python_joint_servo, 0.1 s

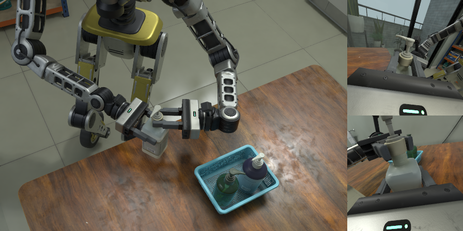R joints 42 -1 -83 77 -158 1 20, 376 279 101, 23 97 -10, 97 -23 0, 65. L joints -8 36 18 97 126 -85 98, 374 269 167, 28 -96 -1, -96 -28 0, 32. Torso joints 377. Camera 1004 425 1042, -60 -10 -80, -27 96 8
right.servo_j([0.734, -0.016, -1.455, 1.342, -2.766, 0.021, 0.355])
right.gripper.move(0.065)
left.servo_j([-0.139, 0.632, 0.321, 1.686, 2.194, -1.478, 1.717])
left.gripper.move(0.032)
torso.move(0.377)

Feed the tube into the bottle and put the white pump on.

right.servo_j([0.734, -0.015, -1.454, 1.344, -2.766, 0.023, 0.354])
right.gripper.move(0.054)
left.servo_j([-0.141, 0.638, 0.322, 1.693, 2.189, -1.474, 1.727])
left.gripper.move(0.023)
